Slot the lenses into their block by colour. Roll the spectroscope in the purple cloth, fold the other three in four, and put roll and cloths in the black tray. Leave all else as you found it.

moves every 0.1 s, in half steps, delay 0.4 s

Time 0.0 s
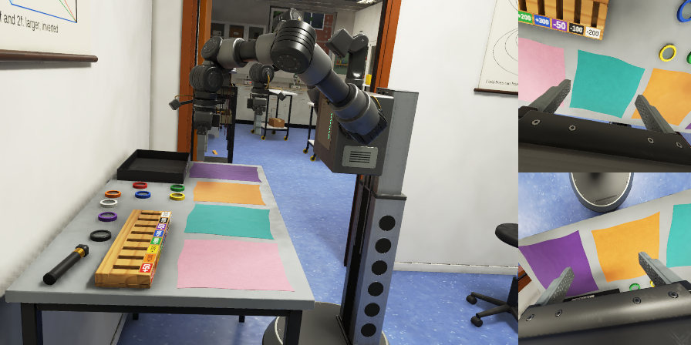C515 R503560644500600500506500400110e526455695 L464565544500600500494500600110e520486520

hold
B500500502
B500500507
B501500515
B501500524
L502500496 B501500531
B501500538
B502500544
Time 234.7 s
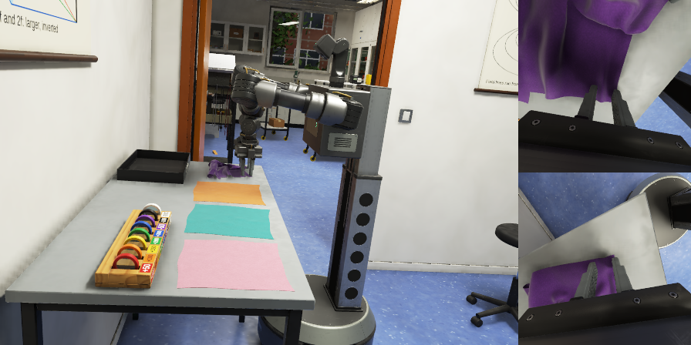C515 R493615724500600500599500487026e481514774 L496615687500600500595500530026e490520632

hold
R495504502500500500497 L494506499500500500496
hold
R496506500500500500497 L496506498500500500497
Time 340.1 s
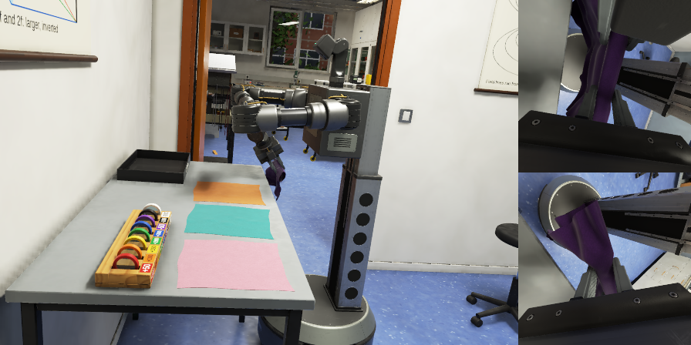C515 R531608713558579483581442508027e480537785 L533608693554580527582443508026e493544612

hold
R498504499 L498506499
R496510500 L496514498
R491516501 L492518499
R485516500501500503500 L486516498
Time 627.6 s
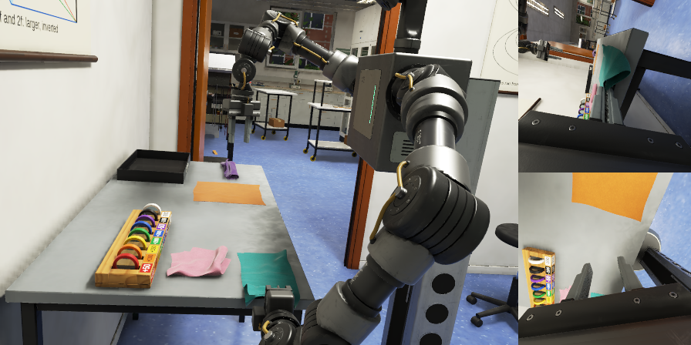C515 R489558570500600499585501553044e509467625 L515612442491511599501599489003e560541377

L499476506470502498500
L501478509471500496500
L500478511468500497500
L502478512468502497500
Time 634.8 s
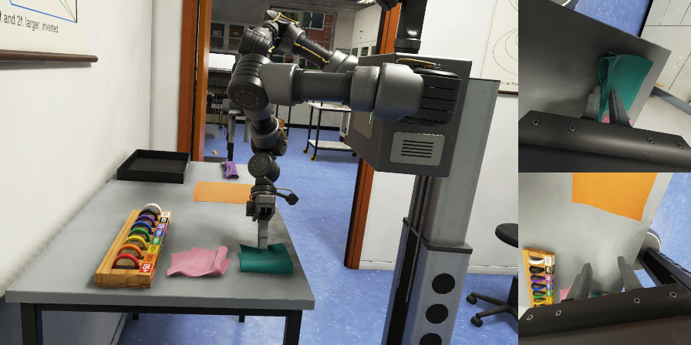C515 R489558570500600499585501553044e509467625 L512612493505584445507445417015e497509492

L500504511519500502500
L499504513518500503500
L497502516516500503500
L500502522517500501503
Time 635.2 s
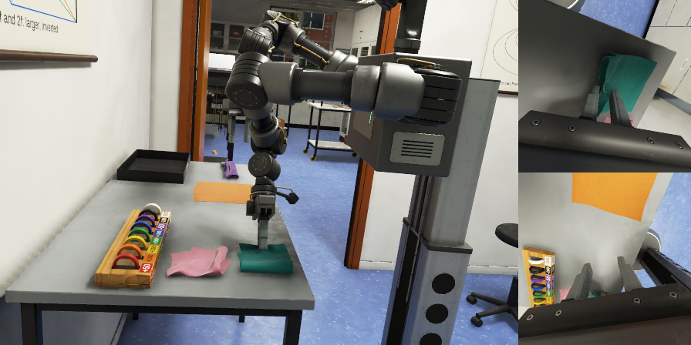C515 R489558570500600499585501553044e509467625 L511612494504587451507450414018e496508490

L499500523517500501500
L498500521514500502505
L498498519514500502500
L499496517514500502504
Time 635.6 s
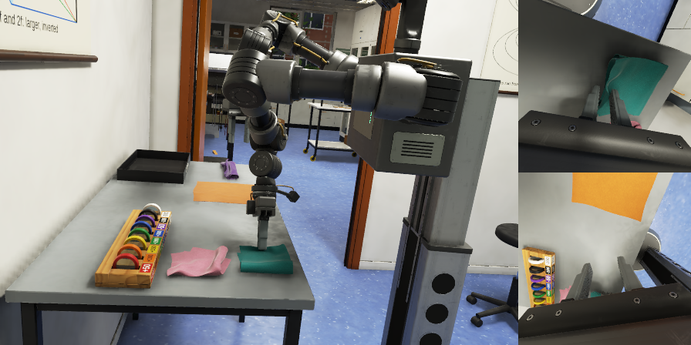C515 R489558570500600499585501553044e509467625 L511613497503593462508462408018e494507483

L499490513513500501500
L500486511513500501503e499482482
L501484509513500501500
L499482506511500500504
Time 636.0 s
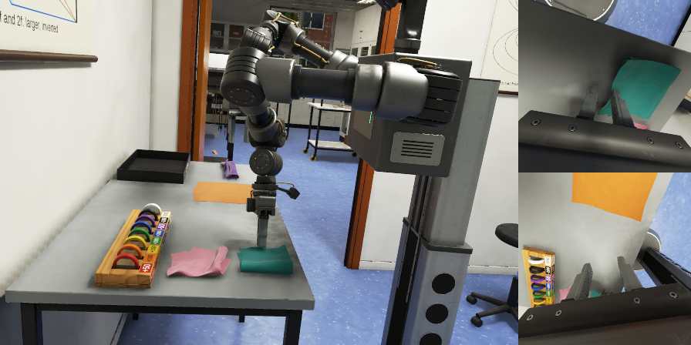C515 R489558570500600499585501553044e509467625 L511613502502596473508473404028e493506479

L500482504511500500500
L500484500509500499504
L502486496508500501500
L501486494506500501503
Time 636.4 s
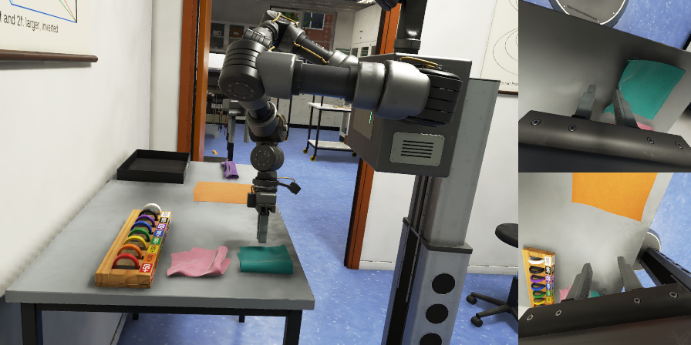C515 R489558570500600499585501553044e509467625 L511610504501598482508482402035e493502474

L501486492506500501500
L500486489506500501504
L502486490506500501500
L499486491504500500503
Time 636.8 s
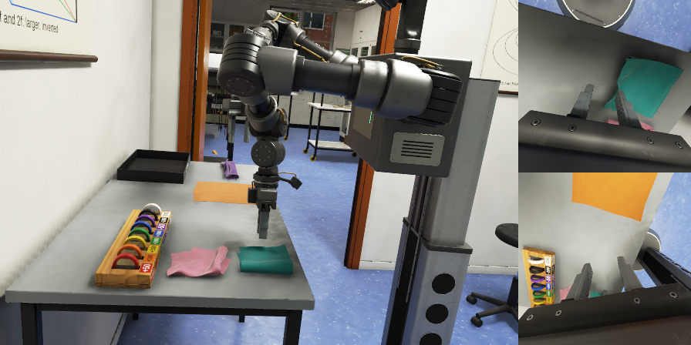C515 R489558570500600499585501553044e509467625 L511606504501599489509489401042e492500468

L501484492504500500500
L501484492506500501504
L502486490506500501500
L500486489506500501500
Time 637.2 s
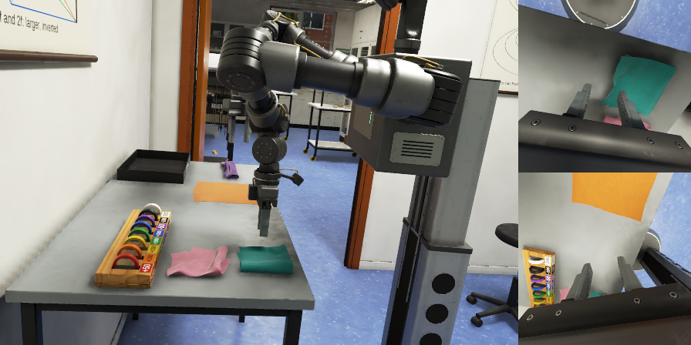C515 R489558570500600499585501553044e509467625 L511603502500600493508493401049e492497462

L499486491
L501488494504500502500
L502492496
L501498498503500499503
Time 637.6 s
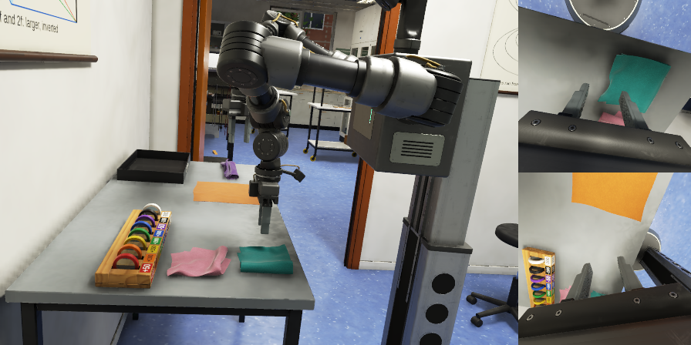C515 R489558570500600499585501553044e509467625 L511600500500600497509497400052e493495457

hold
hold
hold
hold
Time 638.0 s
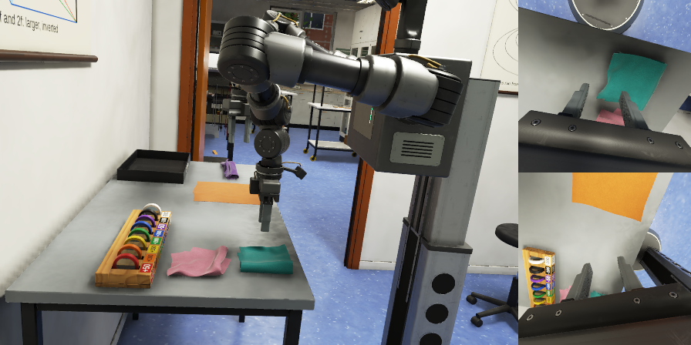C515 R489558570500600499585501553044e509467625 L511598499499600500508500400052e493493453

R496508490500492500500 L487496495499500502497
R490514476500484500497 L472494488
R484520465502480501500 L460492481500498500500
R481524457502476501500 L454490476500498500493
R482526455500474500500 L452490475e507482473
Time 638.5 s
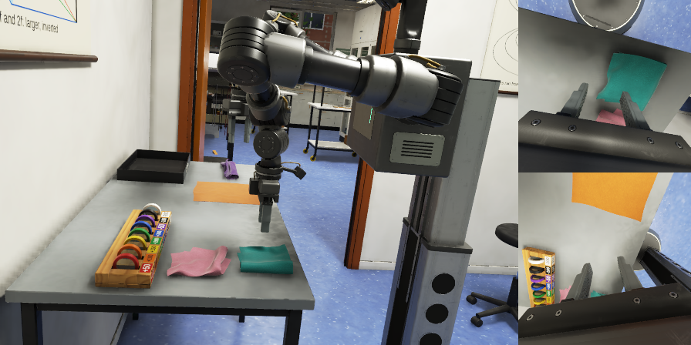C515 R489558570500600499585501553044e509467625 L511598498500600500508500400055e493493452

R483526458500474500497 L451490477498498499496
R482526460500474500500 L450488479
R480526459500474500500 L450490479500498500497
R480526459500474500500 L451492477
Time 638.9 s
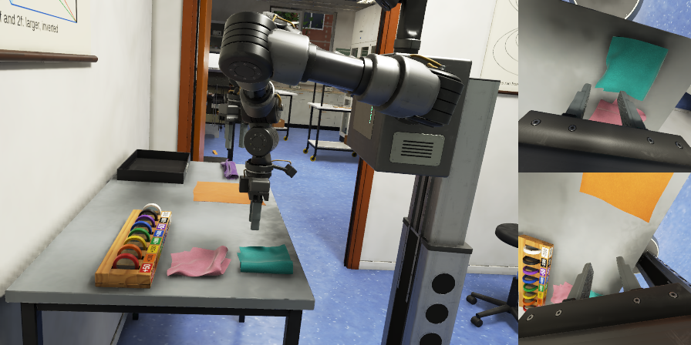C515 R486562563500600500576500565041e505470617 L503596495499600500509500400045e494492446

R481526457499476502497 L451496477
R482530460499476502500 L451504482499498502500
R483532463500476500500 L452512486499496502496
R483532463500476500500 L451516488500496500500
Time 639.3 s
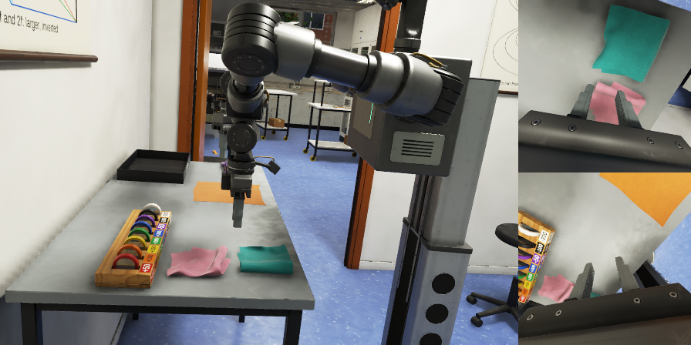C515 R482568555501600500562500578038e501473607 L493594490500600500510500401038e496489441

R483532463499476502497 L452518486500496500500
R482532460499476502500e495518455 L452520486500496500500
R484532461500478500500e498516449 L452520486500496500496
R484532461500478500500e497524451 L452518486499496502500
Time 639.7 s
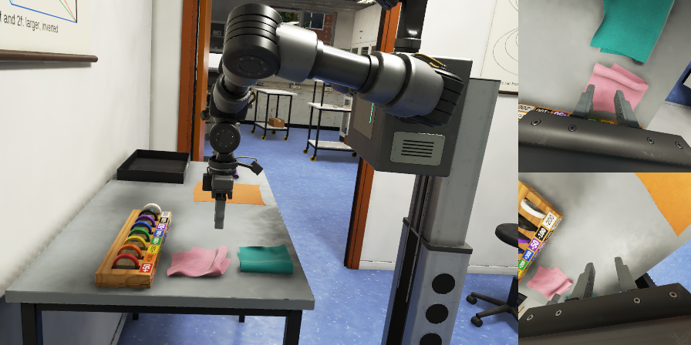C515 R478574546500600500546499589035e498478597 L482595486499600499512500401034e496490439

R483532463499476502500e498524454 L452518486499496502500
R485528468499480502500e499522461 L457516488
R489520476500484500497 L467512490500498500500
R493512486500490500497 L483506495
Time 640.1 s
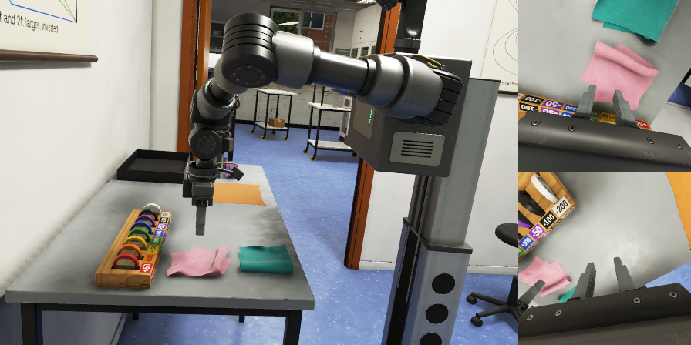C515 R474582537500600500530500595032e497482586 L471599483500600500515500401030e495494440

hold
hold
hold
hold
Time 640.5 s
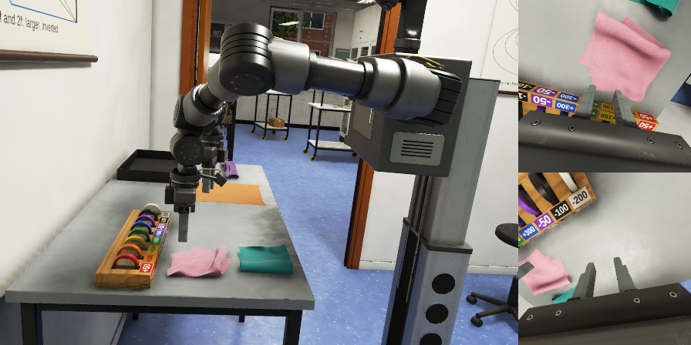C515 R471587530500600500515500599032e497487578 L462603481500600499517499401030e494497442

hold
L498508499500496500500
L496516498500494500500
L496520498500494500500
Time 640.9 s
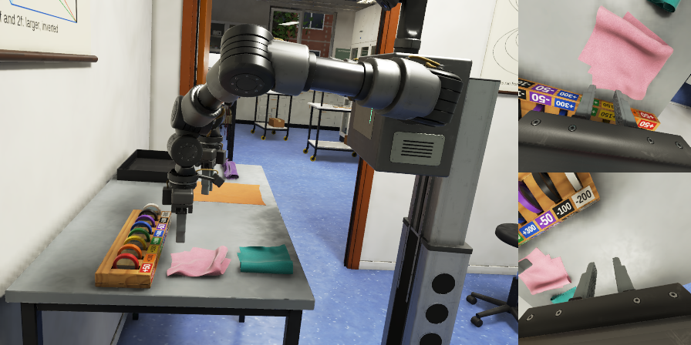C515 R470588530500600500513500599029e497488577 L461603480500600499517499401030e494498442

L496520498502492501500
L496522498502492501500
L495522496500492500500
L496522498
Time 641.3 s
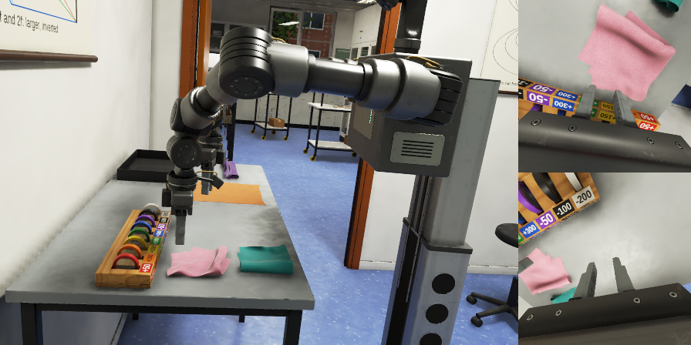C515 R470588530500600500513500599029e497488577 L461605480500600499519499402030e494499442

L498520499500498500500
L498518499
L500518500
hold
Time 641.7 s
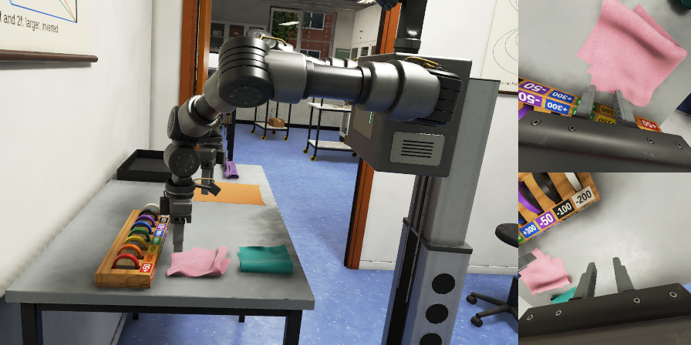C515 R470588530500600500513500599029e497488577 L460609480500600500525500403030e494503443

L500502500
hold
hold
L500504500
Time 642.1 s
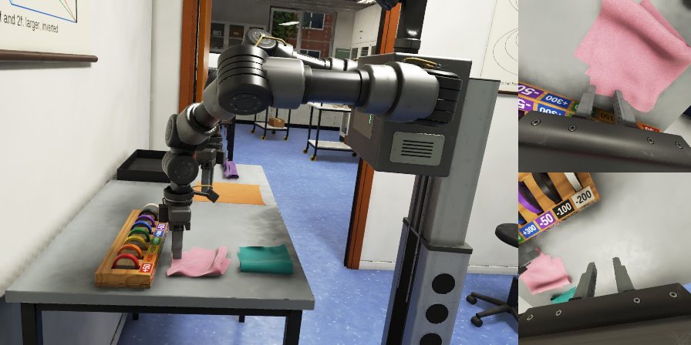C515 R470588530500600500514500599029e497488577 L460614480500600500526500403030e493507444

L500510500
L500512500
L502510501500500500497
L502510501500500500509
L500508500
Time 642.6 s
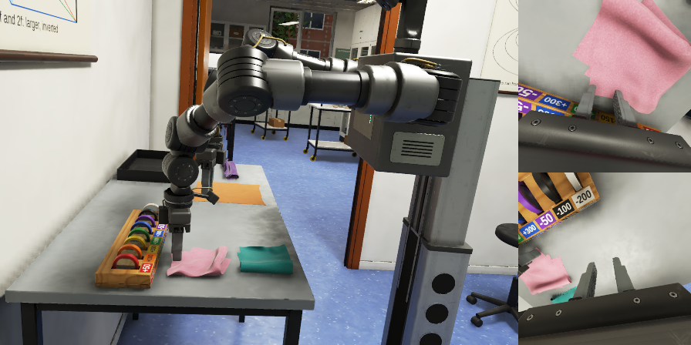C515 R470588530500600500513500599029e497488577 L460615480500600500526500403030e493507444

L500508500502500501490
hold
L502506501502500501506
hold
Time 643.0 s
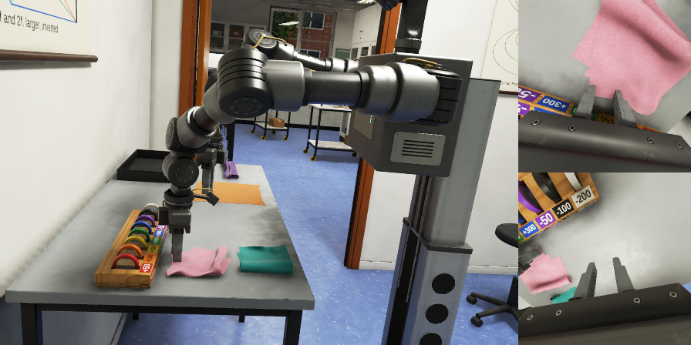C515 R471588530500600500513500599029e497488577 L460615480500600499526499403029e493508444

hold
hold
L501506498500500500496
hold
